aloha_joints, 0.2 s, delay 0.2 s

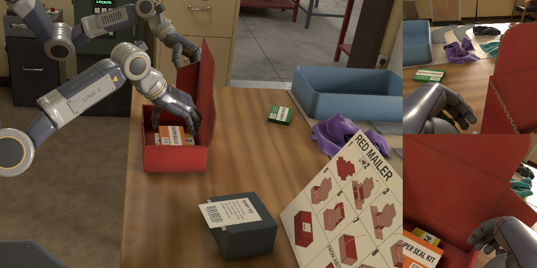R joints 34 38 -53 94 32 -75 31, 557 -106 135, -2 31 -95, 100 4 -1, 70, tips 15 4 125, 21 90 125, 4 89 126, -12 90 121, -27 91 109. L joints 33 41 -37 79 52 -68 20, 614 141 163, 0 -61 -79, -100 0 0, 11, tips 15 -40 121, 20 -66 125, 4 -66 124, -12 -59 120, -28 -66 109. Torso joints 607. Base. Camera 447 -1111 675, 16 86 -49, 99 -13 9
[0.576, 0.719, -0.652, 1.382, 0.910, -1.187, 0.344, 0.11, 0.015, -0.040, 0.121, 0.020, -0.066, 0.125, 0.004, -0.066, 0.124, -0.012, -0.059, 0.120, -0.028, -0.066, 0.109, 0.598, 0.672, -0.926, 1.647, 0.555, -1.314, 0.547, 0.73, 0.015, 0.004, 0.125, 0.021, 0.090, 0.125, 0.004, 0.089, 0.126, -0.012, 0.090, 0.121, -0.027, 0.091, 0.109, 0.607, 0.000, 0.000, 0.000]

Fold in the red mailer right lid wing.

[0.700, 0.504, -0.781, 1.770, 0.622, -1.362, 0.400, 0.22, 0.015, -0.029, 0.124, 0.021, -0.065, 0.125, 0.004, -0.065, 0.125, -0.012, -0.065, 0.121, -0.028, -0.069, 0.109, 0.790, 0.655, -0.781, 1.482, 0.947, -1.219, 0.268, 0.73, 0.015, 0.004, 0.125, 0.021, 0.090, 0.126, 0.004, 0.089, 0.126, -0.012, 0.090, 0.121, -0.028, 0.092, 0.109, 0.606, 0.000, 0.000, -0.001]
